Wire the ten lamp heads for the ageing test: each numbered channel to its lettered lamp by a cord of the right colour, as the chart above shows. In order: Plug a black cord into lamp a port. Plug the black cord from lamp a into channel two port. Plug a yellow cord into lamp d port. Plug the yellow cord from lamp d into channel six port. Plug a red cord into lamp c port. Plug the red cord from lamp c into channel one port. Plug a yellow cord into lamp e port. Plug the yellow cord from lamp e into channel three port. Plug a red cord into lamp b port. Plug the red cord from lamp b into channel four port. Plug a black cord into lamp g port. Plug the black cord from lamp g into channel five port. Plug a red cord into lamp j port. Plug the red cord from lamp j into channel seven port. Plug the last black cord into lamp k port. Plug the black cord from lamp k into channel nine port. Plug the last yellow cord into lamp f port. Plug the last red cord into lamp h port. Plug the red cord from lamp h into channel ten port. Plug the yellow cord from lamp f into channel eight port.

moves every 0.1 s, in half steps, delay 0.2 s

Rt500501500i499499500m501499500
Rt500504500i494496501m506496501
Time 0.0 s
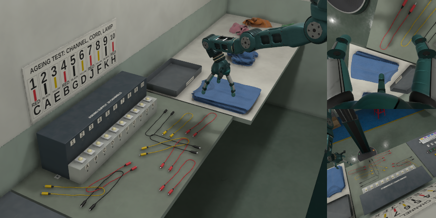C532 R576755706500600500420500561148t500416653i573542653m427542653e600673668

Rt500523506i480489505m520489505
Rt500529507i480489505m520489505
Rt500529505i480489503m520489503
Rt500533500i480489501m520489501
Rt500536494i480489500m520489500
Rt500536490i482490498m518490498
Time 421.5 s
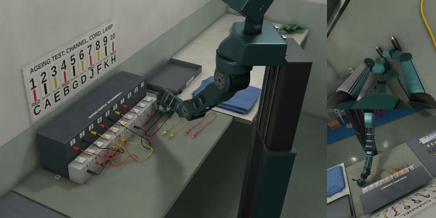C532 R510803727502591541496541409020t500529606i510506651m489506651e539739632

Rt500500499
Rt500500498
hold
Rm515492490
hold
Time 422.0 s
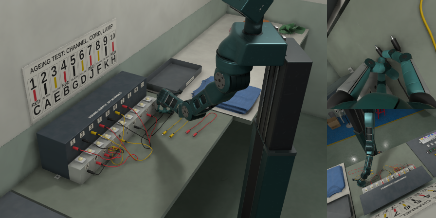C532 R510803727502591541496541409018t500529605i509505650m490506650e539739632

hold
hold
hold
hold
R500498500
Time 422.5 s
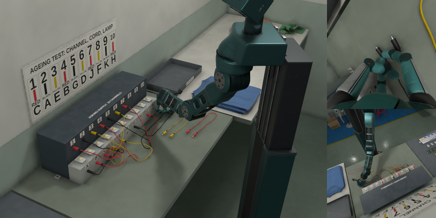C532 R510803727502591541496541409017t500529604i509505650m490506650e539739632

R499496502
R499494502
R500492500
R503478500
R507460500502500501500
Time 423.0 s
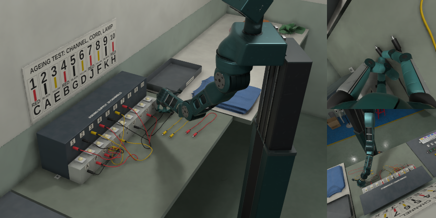C532 R510802727502591541496541409017t500529604i509505650m491505649e539739632

R523436502507498500500
R539418505517496500500
R558402506526494502500
R568396509532494501500
R569390522540492503500
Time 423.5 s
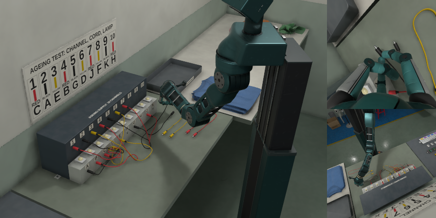C532 R517785729500586550498550414017t500529604i508505649m491505649e546746625

R559390537546492505500
R540404553548492506500
R519424562548492506500
R503448552536492505500
R498468536525494504500
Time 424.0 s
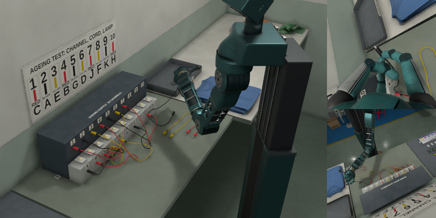C532 R530758739492561579500579439017t500529604i508505649m491505649e554750621

R498482519513498502500
hold
R500498500
hold
hold
